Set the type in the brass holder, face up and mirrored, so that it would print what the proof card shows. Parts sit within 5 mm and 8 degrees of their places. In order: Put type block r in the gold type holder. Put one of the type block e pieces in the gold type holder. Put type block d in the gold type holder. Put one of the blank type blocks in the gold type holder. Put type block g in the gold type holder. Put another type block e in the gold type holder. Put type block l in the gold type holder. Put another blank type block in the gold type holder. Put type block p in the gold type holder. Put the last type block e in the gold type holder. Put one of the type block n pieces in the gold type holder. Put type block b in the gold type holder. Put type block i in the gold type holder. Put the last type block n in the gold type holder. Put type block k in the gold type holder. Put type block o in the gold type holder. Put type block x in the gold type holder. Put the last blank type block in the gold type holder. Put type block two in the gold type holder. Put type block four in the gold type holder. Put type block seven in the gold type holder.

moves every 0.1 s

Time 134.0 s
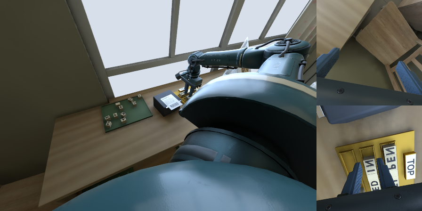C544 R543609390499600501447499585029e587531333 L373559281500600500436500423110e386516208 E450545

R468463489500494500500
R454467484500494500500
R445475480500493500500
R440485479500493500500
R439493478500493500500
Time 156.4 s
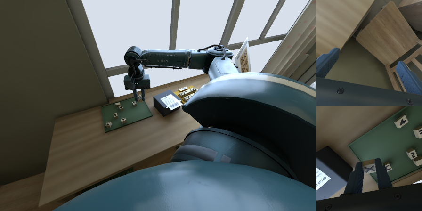C544 R479596363499600500400499495023e554542352 L373559281500600500436500423110e386516208 E450545

R564491518500523499500
R564493519499523499500
R564495519499523500500
R564498519500523500500
R565502518500523499500
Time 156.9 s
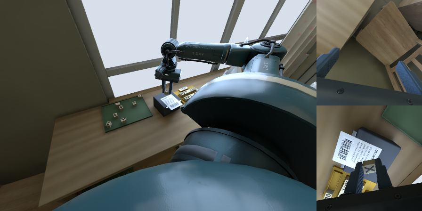C544 R514593374498600500407498537023e581534339 L373559281500600500436500423110e386516208 E450545

R564506518500523499500
R563511518500523500500e526490473
R561517518500523500500e520493477
R556522516501522500500e513495484
R550526514501520499500
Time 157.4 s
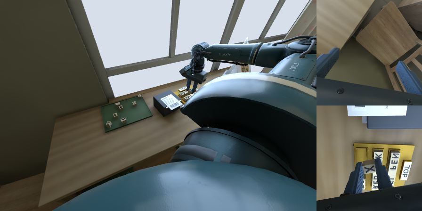C544 R543598383498600500428499569023e594529326 L373559281500600500436500423110e386516208 E450545

R540525511500516500500
R531522509500513500500
R521516507501510500500
R514511504501506499500
R507506502500503499500
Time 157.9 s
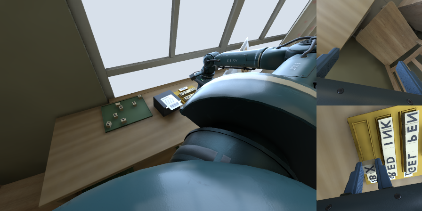C544 R561610388498600501448498585023e595528325 L373559281500600500436500423110e386516208 E450545

hold
hold
hold
R500503499500500501500
R500506499
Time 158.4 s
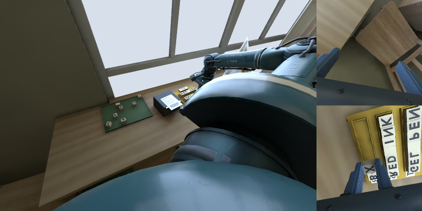C544 R562612388498600501449499586023e594528325 L373559281500600500436500423110e386516208 E450545

R501509500
R501511500
R501511501
R501510501
R500508501
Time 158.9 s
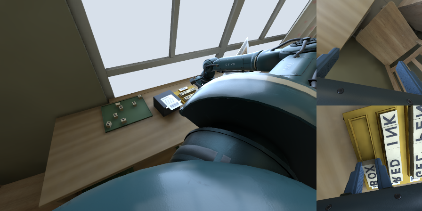C544 R562617388498600501449498586023e593529327 L373559281500600500436500423110e386516208 E450545

R500506500
hold
hold
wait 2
R500501500500500500510
R500501500500500500507
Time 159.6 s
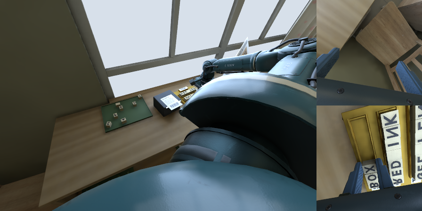C544 R562618388498600501449499586030e593529327 L373559281500600500436500423110e386516208 E450545

hold
hold
R500496500
R500489500
R496482500500497500500
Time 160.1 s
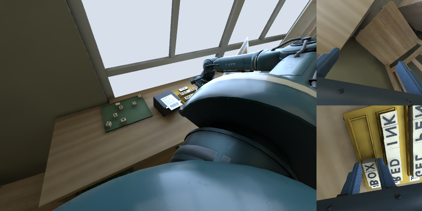C544 R562616388498600501449498586030e593529327 L373559281500600500436500423110e386516208 E450545

R487477499500493500500
R474475498500489500500
R460474496499485500500
R448475495499482500500
R439478495500481500500
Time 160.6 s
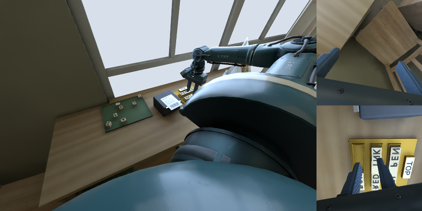C544 R543602386498600500429499570030e592529329 L373559281500600500436500423110e386516208 E450545

R435482494500480500500
R433486494500479500500
R433490494500479500500
R432494494500479500500
R432499493500480500500e455514529
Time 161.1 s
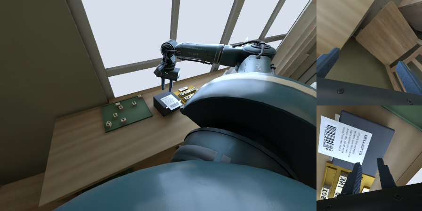C544 R507596382499600500407499538030e575537343 L373559281500600500436500423110e386516208 E450545

R432503493500480500500e450512526
R432506494501479500500e448510522
R433511494500479500500
R433515494500480501500
R434519494500480501500
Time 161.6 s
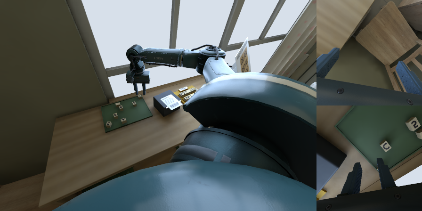C544 R471601379499600499400499501030e546543354 L373559281500600500436500423110e386516208 E450545

R437521494501480501500
R442522494501481500500
R450521495500483500500
R459518496500486501500
R469514498501490501500
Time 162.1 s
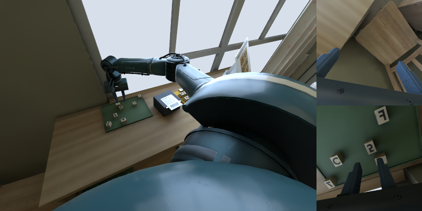C544 R445611376499600499404499472030e517549353 L373559281500600500436500423110e386516208 E450545

R479510499501493501500
R488506499500496500500
R495502500
hold
hold
hold
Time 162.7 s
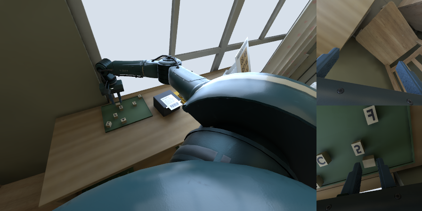C544 R439613375499600500406499465030e510550350 L373559281500600500436500423110e386516208 E450545

hold
hold
R501501501
hold
R501500500
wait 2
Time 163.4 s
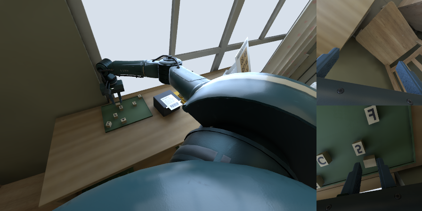C544 R439613375499600500406499465030e510550351 L373559281500600500436500423110e386516208 E450545

R499503500
R499507500500500501500
R500511500
R500511500
R500509500
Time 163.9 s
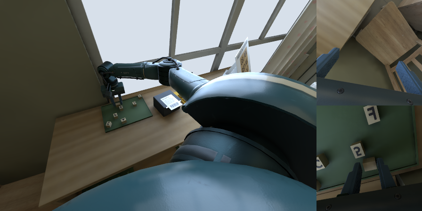C544 R439617375498600500406498465030e510552350 L373559281500600500436500423110e386516208 E450545

R500506500
hold
hold
R500500500500500500470
hold
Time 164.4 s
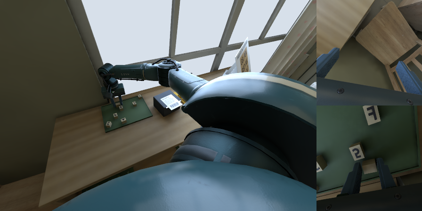C544 R439619375498600500406498465026e510553350 L373559281500600500436500423110e386516208 E450545

hold
hold
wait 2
R500495500
R500490500
R500484500
